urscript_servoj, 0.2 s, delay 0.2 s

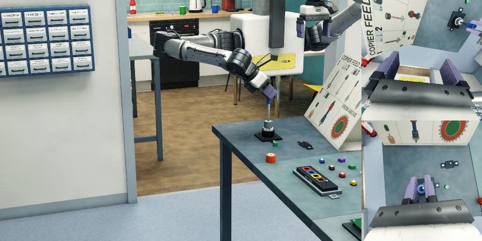R joints 104 57 -107 102 135 -56 118, 520 -208 171, -1 71 -71, 100 2 0, 16. L joints 121 15 -89 90 121 -98 78, 449 -9 367, 0 0 -100, 0 -100 0, 94. Torso joints 276. Camera 2147 -939 620, -93 22 -30, 24 97 -3
servoj([1.8089, 0.9904, -1.8669, 1.7768, 2.3559, -0.9744, 2.0602]) # right
rq_move(212) # right
servoj([2.1204, 0.2538, -1.5572, 1.5722, 2.1064, -1.7136, 1.3611]) # left
rq_move(0) # left
set_torso([0.276])

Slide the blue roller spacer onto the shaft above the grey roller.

servoj([1.8010, 0.9903, -1.8682, 1.7776, 2.3520, -0.9677, 2.0567]) # right
rq_move(255) # right
